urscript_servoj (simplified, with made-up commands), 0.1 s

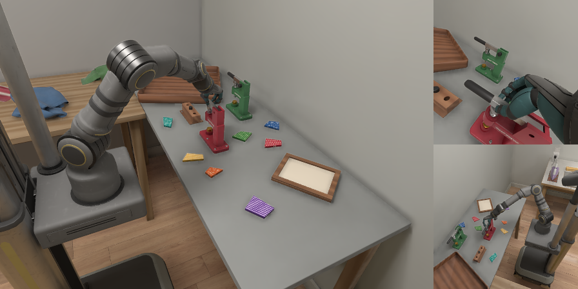R joints 35 33 67 106 123 -25 -112, 524 217 966, -3 38 -93, 100 4 -2, 9, tips 12 27 105, 20 49 105, 5 49 105. Torso joints 515. Base. Camera 106 -688 1473, 36 73 -58, 90 -43 3
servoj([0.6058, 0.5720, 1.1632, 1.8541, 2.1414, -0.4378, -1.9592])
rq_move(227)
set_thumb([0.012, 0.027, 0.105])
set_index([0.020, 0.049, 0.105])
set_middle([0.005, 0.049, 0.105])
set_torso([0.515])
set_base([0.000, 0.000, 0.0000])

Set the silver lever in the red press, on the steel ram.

servoj([0.6094, 0.5728, 1.1618, 1.8574, 2.1400, -0.4339, -1.9597])
rq_move(255)
set_thumb([0.013, 0.043, 0.100])
set_index([0.019, 0.043, 0.102])
set_middle([0.004, 0.040, 0.101])
set_base([0.000, 0.000, -0.0001])
